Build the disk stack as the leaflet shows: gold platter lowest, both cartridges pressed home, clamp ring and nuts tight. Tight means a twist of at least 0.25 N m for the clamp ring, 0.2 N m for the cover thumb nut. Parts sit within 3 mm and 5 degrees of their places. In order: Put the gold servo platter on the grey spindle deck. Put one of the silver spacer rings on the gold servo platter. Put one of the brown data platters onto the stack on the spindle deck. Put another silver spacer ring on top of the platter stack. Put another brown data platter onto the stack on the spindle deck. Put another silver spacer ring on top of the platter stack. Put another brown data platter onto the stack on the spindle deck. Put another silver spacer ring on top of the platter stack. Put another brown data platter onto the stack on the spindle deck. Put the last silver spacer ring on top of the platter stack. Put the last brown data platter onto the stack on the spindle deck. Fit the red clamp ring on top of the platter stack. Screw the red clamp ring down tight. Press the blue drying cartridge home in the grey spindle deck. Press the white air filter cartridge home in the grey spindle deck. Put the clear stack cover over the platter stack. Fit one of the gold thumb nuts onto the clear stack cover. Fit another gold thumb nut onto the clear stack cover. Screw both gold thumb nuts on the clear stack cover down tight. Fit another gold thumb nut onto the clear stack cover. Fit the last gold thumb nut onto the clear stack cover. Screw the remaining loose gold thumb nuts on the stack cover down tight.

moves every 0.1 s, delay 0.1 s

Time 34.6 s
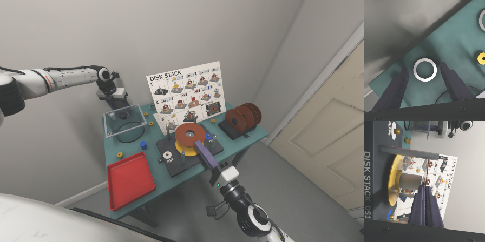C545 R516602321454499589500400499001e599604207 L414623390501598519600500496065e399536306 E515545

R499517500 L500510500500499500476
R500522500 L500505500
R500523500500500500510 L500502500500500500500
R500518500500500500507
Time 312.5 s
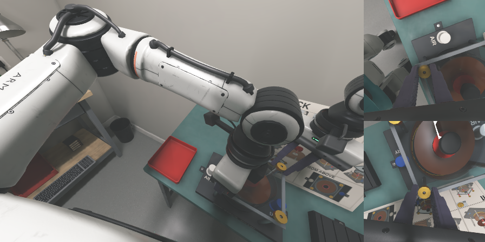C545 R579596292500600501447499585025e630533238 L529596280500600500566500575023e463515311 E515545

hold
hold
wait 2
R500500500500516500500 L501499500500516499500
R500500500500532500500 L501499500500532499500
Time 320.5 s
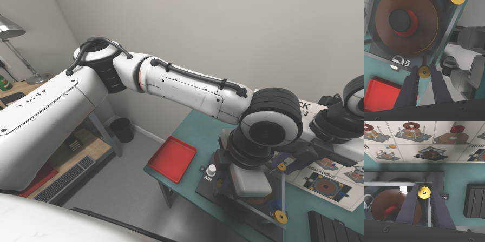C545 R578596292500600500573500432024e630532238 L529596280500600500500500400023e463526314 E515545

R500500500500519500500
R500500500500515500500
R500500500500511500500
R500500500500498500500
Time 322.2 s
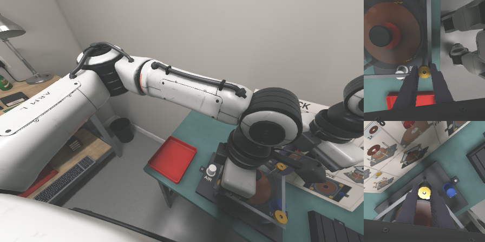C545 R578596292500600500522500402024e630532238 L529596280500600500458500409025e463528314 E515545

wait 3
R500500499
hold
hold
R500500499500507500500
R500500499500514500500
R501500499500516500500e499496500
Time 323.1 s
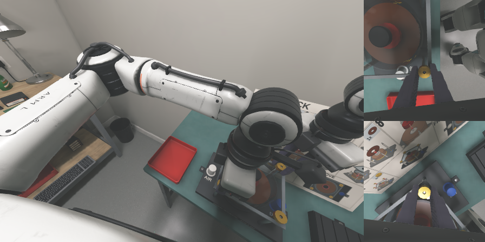C545 R578596292500600500515500401023e630532238 L529596280500600500458500409025e463528314 E515545

R501500499500515500500
R501500499499515500500
R500500499499513500500
R500500499500509500500
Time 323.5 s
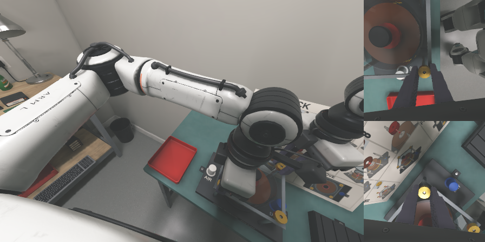C545 R578596292500600500496500400023e630531238 L529596280500600500458500409025e463528314 E515545

hold
hold
R501500499500503500513 L500500500500500500511
hold
hold
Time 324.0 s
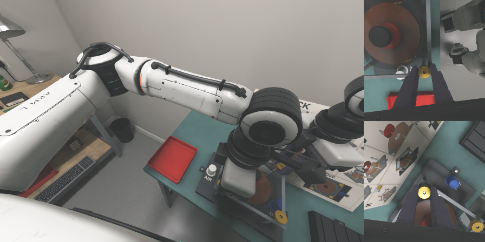C545 R578596292500600501492501400023e630531237 L529596280500600500458500409025e463528314 E515545

hold
hold
hold
hold
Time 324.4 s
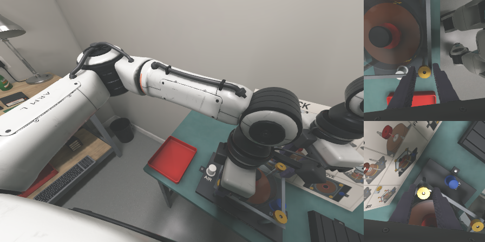C545 R579596292500600501490501400036e630531237 L529596280500600500458500409036e463528314 E515545

hold
R500499500 L500499500
R500495500 L499494500
R501490498500499500504 L496487501500500500504
R507484494500495500500 L487482505
R514480487499492500500 L476480510
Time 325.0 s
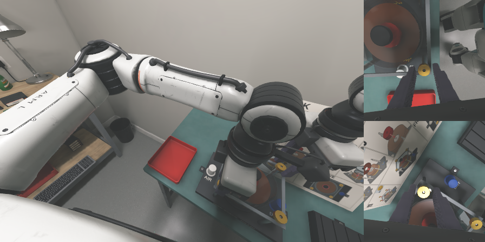C545 R579593292500600501491501400036e630530237 L529593280500600500458500409036e462527314 E515545

R523485478499487500500 L461486516e457492506
R531493472500482500500 L450494519
R531498471500482500500 L445499521
R527500475500485500500 L444500521
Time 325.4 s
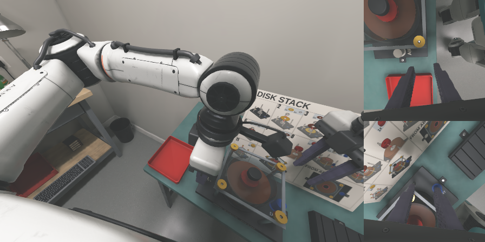C545 R590587282500600501513501401040e635532219 L510587287501600500458500409040e437525317 E515545

R519501482499489499500 L444501522
R511501489499493499500 L444501522
R505501496 L443501522e438507478
L443500522e438505471
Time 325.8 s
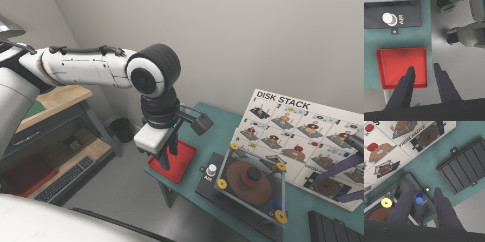C545 R597587275500600501527501404040e635534211 L489587296501600500458500409040e415528313 E515545

R500500500 L444501522
L444501521
L444500522
L446500522
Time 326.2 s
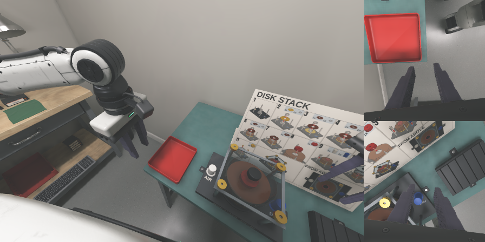C545 R598588275500600500527500404040e635534211 L461588306501600500458500409040e385533294 E515545

L451500519
L457500517
L469500512
L482500508
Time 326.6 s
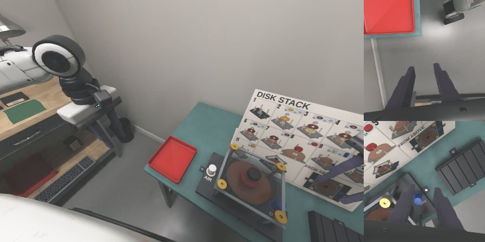C545 R598588275500600500527500404040e635534211 L441588314501600500458500409040e374536280 E515545

L492500504
hold
hold
hold
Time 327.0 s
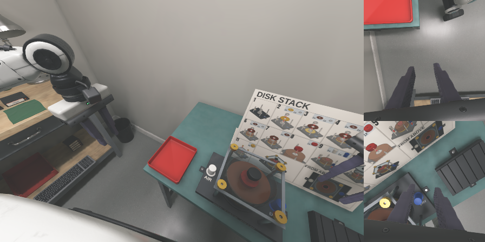C545 R598588275500600500527500404040e635534211 L437588316500600500458500409040e374536279 E515545

hold
hold
hold
hold
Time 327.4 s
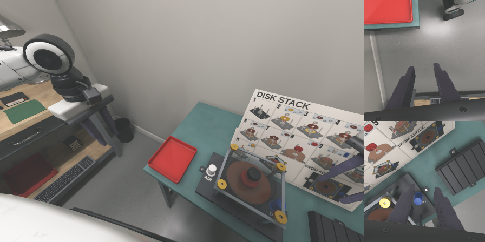C545 R598588275500600500527500404040e635534211 L437588315500600500458500409040e374536279 E515545

hold
hold
hold
hold
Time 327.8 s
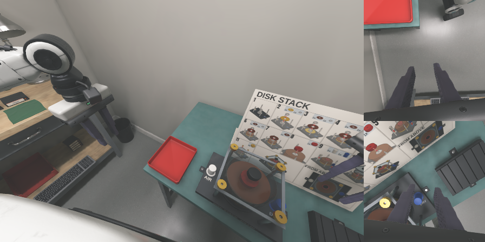C545 R598588275500600500527500404040e635534211 L438588315500600500458500409040e374536279 E515545

done
